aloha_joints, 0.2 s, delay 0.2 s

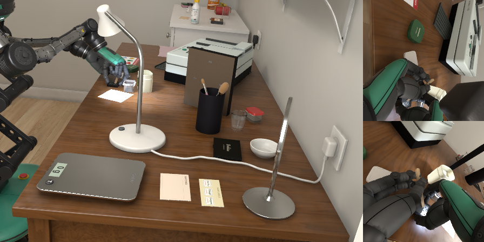R joints 43 -1 -61 88 -5 -91 63, 486 94 15, 0 -4 -100, 100 -7 1, 37, tips 14 18 124, 23 70 125, 6 70 125, -10 40 63, -21 40 56. L joints -13 5 -13 123 -21 -39 150, 499 148 65, 88 -47 -3, -31 -64 70, 0, tips 17 -40 125, 28 -51 125, 6 -52 124, -11 -43 56, -22 -42 51. Torso joints 220. Base. Camera 737 -1382 529, 1 91 -41, 100 3 9
[-0.233, 0.081, -0.220, 2.144, -0.366, -0.686, 2.610, 0.00, 0.017, -0.040, 0.125, 0.028, -0.051, 0.125, 0.006, -0.052, 0.124, -0.011, -0.043, 0.056, -0.022, -0.042, 0.051, 0.751, -0.010, -1.070, 1.537, -0.086, -1.588, 1.103, 0.38, 0.014, 0.018, 0.124, 0.023, 0.070, 0.125, 0.006, 0.070, 0.125, -0.010, 0.040, 0.063, -0.021, 0.040, 0.056, 0.220, 0.000, 0.000, 0.000]

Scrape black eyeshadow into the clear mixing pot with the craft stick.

[-0.230, 0.089, -0.210, 2.143, -0.351, -0.685, 2.603, 0.01, 0.019, -0.062, 0.115, 0.020, -0.036, 0.118, 0.006, -0.047, 0.121, -0.010, -0.043, 0.056, -0.021, -0.041, 0.052, 0.748, -0.006, -1.071, 1.533, -0.087, -1.580, 1.104, 0.23, 0.017, 0.041, 0.120, 0.022, 0.059, 0.123, 0.006, 0.061, 0.122, -0.010, 0.040, 0.059, -0.021, 0.040, 0.054, 0.219, 0.000, 0.000, 0.000]
